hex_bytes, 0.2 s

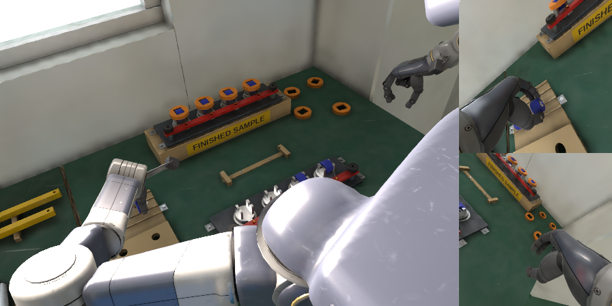R 417 607 832, 0 100 -1, -71 0 71, 34, tips 15 22 125, 24 71 126, 6 71 125, -10 40 66, -21 39 59. L -285 708 597, 0 100 0, 49 0 -87, 28, tips 15 -26 124, 24 -69 125, 6 -69 125, -9 -40 60, -21 -40 54. Base. Camera 760, -6 68 73, 100 8 0

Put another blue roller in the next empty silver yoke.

800800800800800800A3280080080080080080080080080080080080080080080098B8CF677800800800DAB800800800800800800800800800800800800800800800800800800
